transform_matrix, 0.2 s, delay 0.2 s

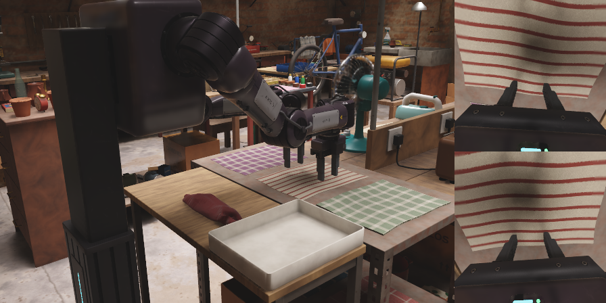R 609 -64 36, 2 0 -100, 100 -1 2, 52. L 612 89 37, 2 0 -100, -100 1 -2, 51. Base. Camera -385 -901 526, 56 77 -30, 80 -59 -3
right matrix: 0.007 1.000 0.019 0.609 1.000 -0.007 -0.005 -0.064 -0.004 0.019 -1.000 0.036; gripper: 0.052
left matrix: -0.012 -1.000 0.020 0.612 -1.000 0.012 -0.003 0.089 0.003 -0.020 -1.000 0.037; gripper: 0.051
base: 0.000 0.000 0.000

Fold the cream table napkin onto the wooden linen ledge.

right matrix: 0.006 1.000 0.000 0.609 1.000 -0.006 0.000 -0.064 0.000 0.000 -1.000 0.018
left matrix: -0.010 -1.000 0.006 0.614 -1.000 0.010 -0.007 0.090 0.007 -0.007 -1.000 0.019
